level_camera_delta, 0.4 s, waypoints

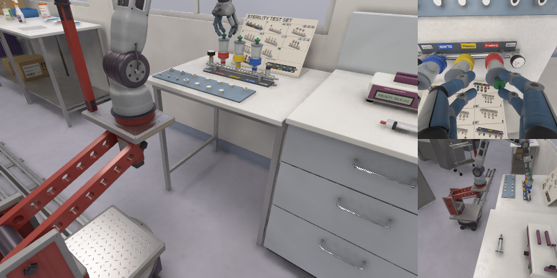R 89 239 1327, 13 96 24, -81 -3 59, 41, tips 19 -29 147, 18 29 147, -18 28 145, -18 -28 146. Base. Camera 1316, 0 55 83, 100 0 0

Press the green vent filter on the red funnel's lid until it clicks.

R497479495496500499525t500486500i500515500m500526504r500485500
